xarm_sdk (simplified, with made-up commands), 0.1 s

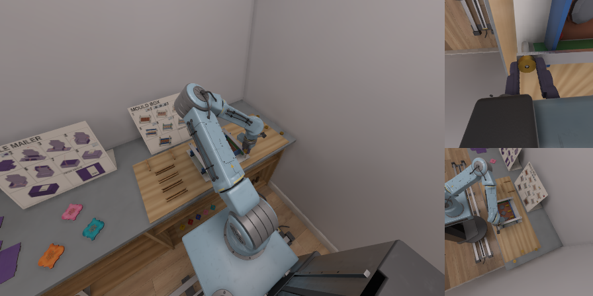R 377 -275 92, 0 0 -100, 99 15 0, 25. Base. Head -33 49. Camera 5 142 747, 55 -36 -76, -55 -84 0
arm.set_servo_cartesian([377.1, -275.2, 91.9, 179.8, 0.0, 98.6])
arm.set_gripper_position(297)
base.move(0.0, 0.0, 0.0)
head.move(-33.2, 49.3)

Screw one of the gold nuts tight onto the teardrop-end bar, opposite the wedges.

arm.set_servo_cartesian([376.0, -274.4, 91.8, 180.1, -0.3, 97.4])
arm.set_gripper_position(182)
base.move(0.0, -0.2, 0.0)
head.move(-33.1, 49.3)
